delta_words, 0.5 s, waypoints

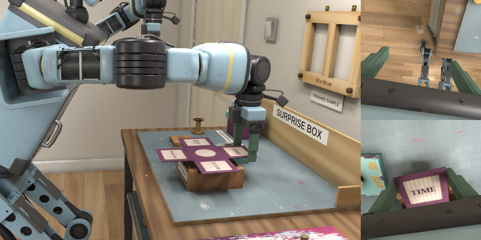R 178 327 911, 1 100 0, 23 0 -97, 86. L -97 154 1425, 0 100 0, 9 0 -100, 110. Base. Camera 412, 1 27 96, 100 -4 0

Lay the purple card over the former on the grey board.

R right 9 down 11 tipaway 0 close 4 L right 0 B500500500
